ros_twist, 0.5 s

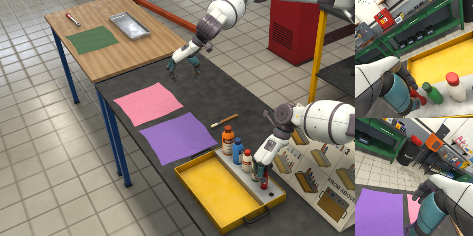R 852 -33 315, -2 -7 -100, 99 -11 -1, 69, tips 21 13 153, 30 102 155, 5 103 154. L 598 399 115, 0 0 -100, -73 -68 0, 20, tips 21 -35 152, 29 -75 154, 5 -76 154. Base. Camera 884 1460 1288, 1 -78 -63, -99 6 -9

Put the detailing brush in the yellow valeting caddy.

right_twist: {linear: {x: 0.000, y: 0.000, z: 0.000}, angular: {x: 0.00, y: 0.00, z: 0.00}}
right_gripper: {position: 0.069}
right_thumb: {thumb_x: 0.000, thumb_y: 0.000, thumb_z: 0.000}
right_index: {index_x: 0.000, index_y: 0.000, index_z: 0.000}
right_middle: {middle_x: 0.000, middle_y: 0.000, middle_z: 0.000}
left_twist: {linear: {x: 0.009, y: -0.106, z: 0.148}, angular: {x: 0.09, y: -0.01, z: -0.42}}
left_gripper: {position: 0.045}
left_thumb: {thumb_x: 0.000, thumb_y: 0.019, thumb_z: 0.003}
left_index: {index_x: 0.002, index_y: -0.026, index_z: 0.001}
left_middle: {middle_x: 0.001, middle_y: -0.024, middle_z: 0.001}
cmd_vel: {linear: {x: 0.000, y: 0.000}, angular: {z: 0.000}}
